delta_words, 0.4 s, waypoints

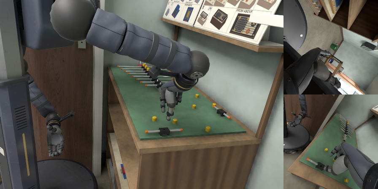R 110 337 671, 0 100 1, -24 -1 97, 21, tips 15 22 125, 15 72 126, 6 44 74, -10 40 66, -22 39 60. L -333 596 841, 7 -48 -87, -47 -79 40, 96, tips 15 12 123, 21 -106 124, 4 -106 125, -13 -107 122, -28 -104 102. Base. Camera 1217, 3 38 92, 100 -9 0

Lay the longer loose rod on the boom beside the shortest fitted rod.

R down 22 near 17 tipaway 0 close 1t500500500i500500500m500500500r500500500l500500500 L right 0 B500500500
